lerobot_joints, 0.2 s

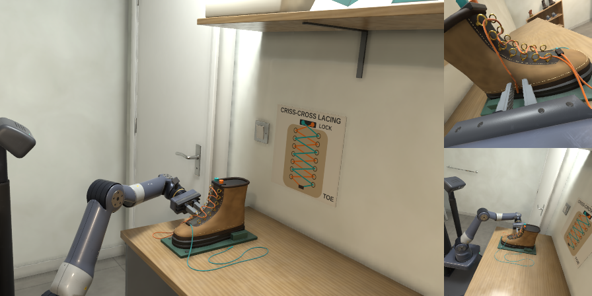R joints -29 38 54 -73 105 107, 578 52 75, 22 -94 -28, -97 -18 -17, 21. Torso joints 172. Base. Camera -204 -1167 642, 56 80 -21, 83 -56 6
{"j1.pos": -29.0, "j2.pos": 38.1, "j3.pos": 54.4, "j4.pos": -72.7, "j5.pos": 104.5, "j6.pos": 107.0, "grip.pos": 19, "t1.pos": 171.8, "forward.pos": 0.0, "left.pos": 0.0, "turn_left.pos": 0.0}

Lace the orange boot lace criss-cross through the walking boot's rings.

{"j1.pos": -28.5, "j2.pos": 38.1, "j3.pos": 54.6, "j4.pos": -72.7, "j5.pos": 104.6, "j6.pos": 107.1, "grip.pos": 12, "t1.pos": 171.8, "forward.pos": 0.1, "left.pos": 0.0, "turn_left.pos": 0.0}
